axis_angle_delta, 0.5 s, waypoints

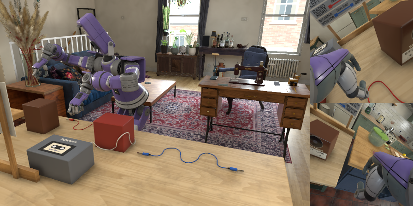R 400 -351 242, 0 0 -100, 100 0 0, 13, tips 17 27 106, 17 67 108, 7 43 74, -10 40 66. L 457 84 99, 1 -11 -99, -99 -16 0, 18, tips 17 -22 106, 17 -67 107, 6 -43 73, -10 -41 66. Base. Camera 1246 1243 646, -76 -56 -34, -59 81 0

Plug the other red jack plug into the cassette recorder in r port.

right position: 0.0 0.0 0.0; rotation: 0.86 -0.46 0.23 0.1; gripper: 1.4; thumb: 0.0 0.0 0.0; index: 0.0 0.0 0.0; middle: 0.0 0.0 0.0; ring: 0.0 0.0 0.0
left position: -4.5 -10.1 -5.5; rotation: -0.60 -0.16 0.79 4.5; gripper: 0.7; thumb: 0.1 -0.6 -0.1; index: 0.0 0.2 0.0; middle: 0.0 0.0 0.1; ring: 0.0 0.0 -0.1
base: 0.0 0.0 0.0
